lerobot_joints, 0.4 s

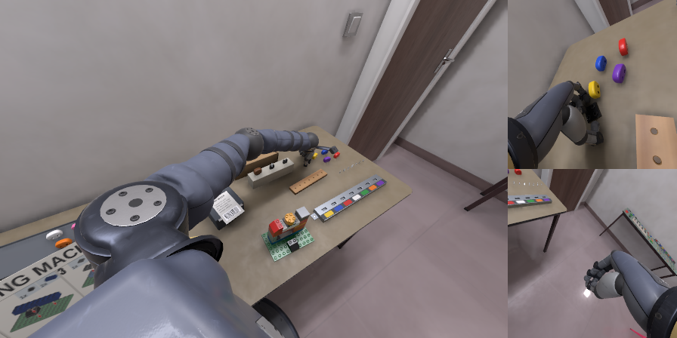R joints 92 97 -75 136 78 -73 41, 397 -361 265, 0 0 -100, 100 0 0, 0, tips 16 43 123, 24 52 125, 6 49 125, -10 42 60, -22 40 55. L joints 74 26 -99 39 61 -43 56, 751 326 -4, 0 0 -100, -92 -39 0, 26, tips 16 -18 106, 17 -76 107, 6 -43 74, -10 -40 66, -21 -39 60. Torso joints 627. Base. Head 46 46. Camera 106 58 600, 49 50 -72, 72 -70 0
{"right_j1.pos": 92.3, "right_j2.pos": 97.2, "right_j3.pos": -75.3, "right_j4.pos": 135.8, "right_j5.pos": 78.4, "right_j6.pos": -73.3, "right_j7.pos": 40.9, "right_grip.pos": 0, "right_thumb_x.pos": 16.0, "right_thumb_y.pos": 42.8, "right_thumb_z.pos": 123.4, "right_index_x.pos": 24.2, "right_index_y.pos": 51.6, "right_index_z.pos": 125.1, "right_middle_x.pos": 5.8, "right_middle_y.pos": 49.4, "right_middle_z.pos": 124.6, "right_ring_x.pos": -9.8, "right_ring_y.pos": 41.5, "right_ring_z.pos": 60.4, "right_little_x.pos": -21.7, "right_little_y.pos": 40.2, "right_little_z.pos": 54.6, "left_j1.pos": 74.1, "left_j2.pos": 25.6, "left_j3.pos": -98.9, "left_j4.pos": 39.1, "left_j5.pos": 60.9, "left_j6.pos": -42.7, "left_j7.pos": 55.7, "left_grip.pos": 27, "left_thumb_x.pos": 16.1, "left_thumb_y.pos": -18.3, "left_thumb_z.pos": 106.2, "left_index_x.pos": 16.6, "left_index_y.pos": -75.6, "left_index_z.pos": 106.8, "left_middle_x.pos": 6.1, "left_middle_y.pos": -43.5, "left_middle_z.pos": 74.5, "left_ring_x.pos": -9.9, "left_ring_y.pos": -40.0, "left_ring_z.pos": 66.0, "left_little_x.pos": -21.4, "left_little_y.pos": -39.2, "left_little_z.pos": 59.6, "t1.pos": 627.2, "forward.pos": 0.0, "left.pos": 0.0, "turn_left.pos": 0.0, "pan.pos": 45.9, "tilt.pos": 45.8}

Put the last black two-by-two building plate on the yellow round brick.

{"right_j1.pos": 92.3, "right_j2.pos": 97.1, "right_j3.pos": -75.3, "right_j4.pos": 135.7, "right_j5.pos": 78.4, "right_j6.pos": -73.3, "right_j7.pos": 40.9, "right_grip.pos": 0, "right_thumb_x.pos": 15.7, "right_thumb_y.pos": 44.6, "right_thumb_z.pos": 123.2, "right_index_x.pos": 23.7, "right_index_y.pos": 49.8, "right_index_z.pos": 124.5, "right_middle_x.pos": 5.8, "right_middle_y.pos": 48.5, "right_middle_z.pos": 124.1, "right_ring_x.pos": -9.9, "right_ring_y.pos": 41.9, "right_ring_z.pos": 59.7, "right_little_x.pos": -21.5, "right_little_y.pos": 40.2, "right_little_z.pos": 54.6, "left_j1.pos": 73.9, "left_j2.pos": 25.3, "left_j3.pos": -98.8, "left_j4.pos": 38.4, "left_j5.pos": 61.2, "left_j6.pos": -42.6, "left_j7.pos": 55.3, "left_grip.pos": 18, "left_thumb_x.pos": 16.9, "left_thumb_y.pos": -22.8, "left_thumb_z.pos": 106.2, "left_index_x.pos": 16.6, "left_index_y.pos": -68.1, "left_index_z.pos": 107.2, "left_middle_x.pos": 6.1, "left_middle_y.pos": -43.5, "left_middle_z.pos": 74.9, "left_ring_x.pos": -10.2, "left_ring_y.pos": -40.1, "left_ring_z.pos": 66.4, "left_little_x.pos": -21.1, "left_little_y.pos": -39.1, "left_little_z.pos": 59.5, "t1.pos": 627.1, "forward.pos": 0.0, "left.pos": 0.0, "turn_left.pos": 0.0, "pan.pos": 45.8, "tilt.pos": 45.8}
